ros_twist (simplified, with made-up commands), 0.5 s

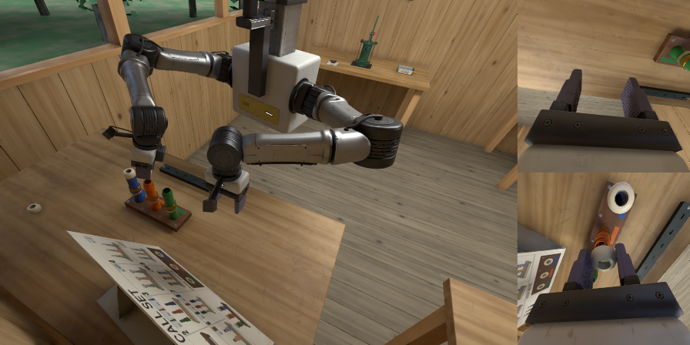R 592 -24 192, 18 -20 -96, -74 -68 1, 35. L 523 246 199, 0 0 -100, 21 -98 0, 60. Base. Camera 825 552 692, -61 -43 -67, -62 78 6

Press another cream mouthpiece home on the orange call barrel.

right_twist: {linear: {x: 0.002, y: 0.011, z: -0.036}, angular: {x: -0.01, y: -0.01, z: 0.01}}
right_gripper: {position: 0.029}
left_twist: {linear: {x: 0.000, y: 0.000, z: 0.000}, angular: {x: 0.00, y: 0.00, z: 0.00}}
left_gripper: {position: 0.060}
cmd_vel: {linear: {x: 0.000, y: 0.000}, angular: {z: 0.000}}
